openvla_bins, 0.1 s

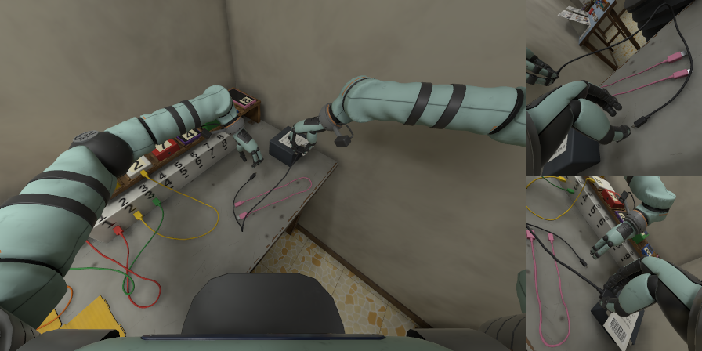R 107 -79 515, 0 59 81, -87 -40 29, 12, tips 13 26 104, 20 50 106, 6 51 105. L -47 -48 595, -1 59 81, -86 -41 29, 26, tips 12 -20 104, 20 -59 105, 5 -59 105. Base. Head 0 48. Camera 533, 0 -59 -81

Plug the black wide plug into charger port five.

128 128 128 128 128 128 0 128 128 128 128 128 128 128 128 128 128 133 132 128 131 132 83 128 128 128 128 128 128 128 128 128 128 128 128 128 128
